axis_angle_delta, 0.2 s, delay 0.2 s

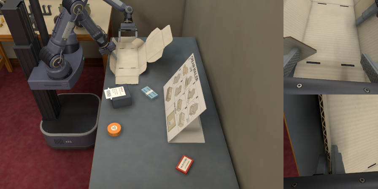R 408 25 799, 46 1 -89, 89 1 46, 3. L 499 183 850, -1 -81 -59, -100 -1 2, 110. Base. Camera 580 -1431 1873, 1 71 -70, 100 -1 0

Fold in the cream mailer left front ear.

right position: 0.2 -0.1 -0.8; rotation: -0.36 0.78 -0.51 0.9; gripper: 0.0
left position: -3.5 7.7 0.0; rotation: -0.05 -1.00 0.02 5.5
base: 0.0 0.0 0.0
